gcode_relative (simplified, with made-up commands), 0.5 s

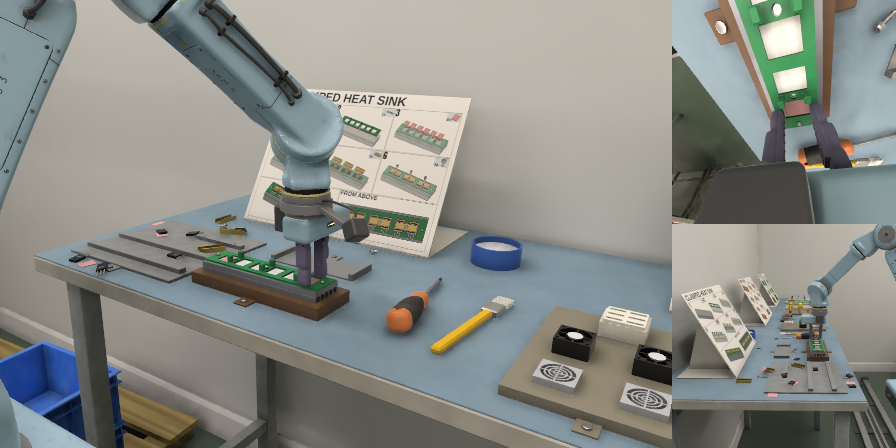R 443 -207 45, 1 0 -100, 100 -1 1, 27. Base. Camera -156 -639 335, 81 52 -28, 54 -84 2

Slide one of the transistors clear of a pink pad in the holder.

G91 G1 X1.5 Y7.2 Z35.9
